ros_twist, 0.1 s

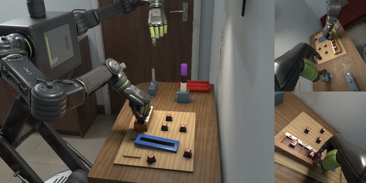R 455 -39 65, 1 0 -100, 99 14 1, 5, tips 15 32 124, 16 59 125, 6 45 62, -10 43 56, -22 41 51. L 427 217 283, 0 1 -100, -34 94 1, 20, tips 15 -22 124, 15 -71 125, 7 -43 74, -10 -40 66, -21 -39 60. Base. Camera 807 -883 625, -35 82 -44, 93 37 -5

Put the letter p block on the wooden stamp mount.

right_twist: {linear: {x: 0.006, y: -0.003, z: -0.028}, angular: {x: 0.00, y: 0.00, z: 0.00}}
right_gripper: {position: 0.000}
right_thumb: {thumb_x: 0.000, thumb_y: 0.000, thumb_z: 0.000}
right_index: {index_x: 0.000, index_y: 0.000, index_z: 0.000}
right_middle: {middle_x: 0.000, middle_y: 0.000, middle_z: 0.000}
right_ring: {ring_x: 0.000, ring_y: 0.000, ring_z: 0.000}
right_little: {little_x: 0.000, little_y: 0.000, little_z: 0.000}
left_twist: {linear: {x: 0.000, y: 0.000, z: 0.000}, angular: {x: 0.00, y: 0.00, z: 0.00}}
left_gripper: {position: 0.020}
left_thumb: {thumb_x: 0.000, thumb_y: 0.000, thumb_z: 0.000}
left_index: {index_x: 0.000, index_y: 0.000, index_z: 0.000}
left_middle: {middle_x: 0.000, middle_y: 0.000, middle_z: 0.000}
left_ring: {ring_x: 0.000, ring_y: 0.000, ring_z: 0.000}
left_little: {little_x: 0.000, little_y: 0.000, little_z: 0.000}
cmd_vel: {linear: {x: 0.000, y: 0.000}, angular: {z: 0.00}}
